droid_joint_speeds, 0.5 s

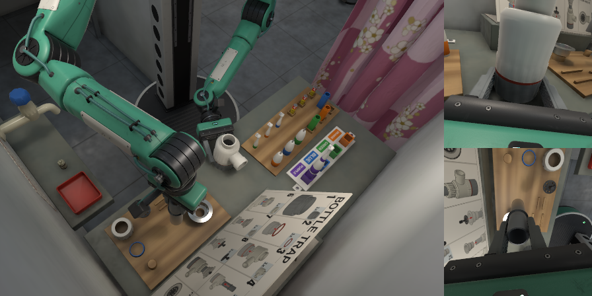R joints 52 44 -45 78 59 -100 86, 664 -403 1011, -1 -2 -100, -90 -43 1, 31. L joints 12 -8 -63 61 -91 -48 108, 537 -175 820, 97 -23 -9, -23 -97 1, 71. Torso joints 787. Base. Camera 887 -514 1696, -37 34 -86, 52 85 11

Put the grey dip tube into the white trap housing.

[0.05, 0.00, -0.19, 0.57, 0.16, -0.14, 0.61, 0.75, 0.00, 0.00, 0.00, -0.01, 0.00, 0.00, 0.01, 0.41, 0.001, 0.000, 0.000, 0.000]
